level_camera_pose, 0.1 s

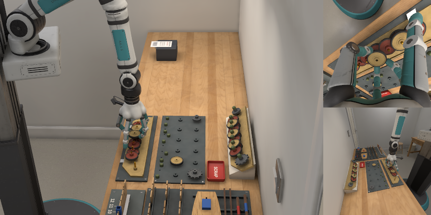R -150 1112 1635, 0 100 0, 100 0 -3, 45, tips 0 -30 145, 100 -33 140, 18 25 146, -19 26 146, -89 -29 145. Base. Camera 1173, -2 52 85, 100 4 0
R462778659500600500600500497045t500500500i500500500m500500500r500500500l500500500 B500500500

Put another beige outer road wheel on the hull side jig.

R462779659500600500600500497030t500520490m487487492r513483490
